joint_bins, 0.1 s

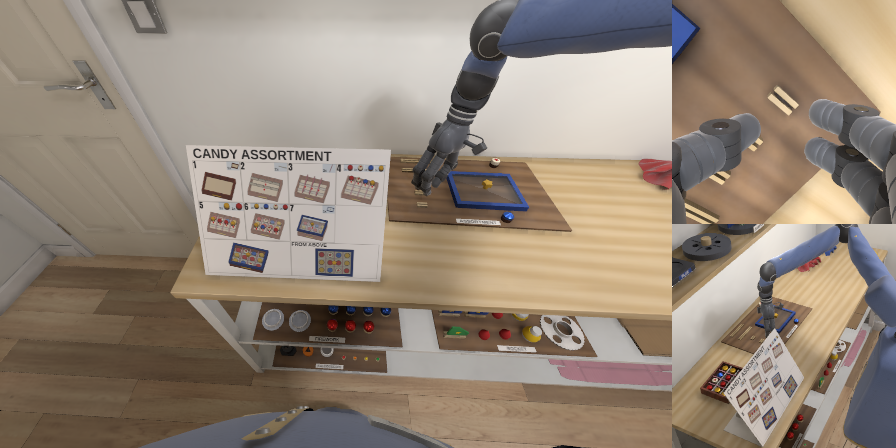R joints 120 37 -121 107 -67 26 26, 729 -193 88, -10 12 -99, -66 74 15, 33, tips 0 -29 177, 15 27 178, -15 27 179. Torso joints 520. Base. Camera 135 4 554, 66 8 -74, 11 -99 0

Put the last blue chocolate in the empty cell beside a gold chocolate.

130 137 126 130 126 124 138 56 128 128 128 128 128 128 128 128 128 129 128 128 128
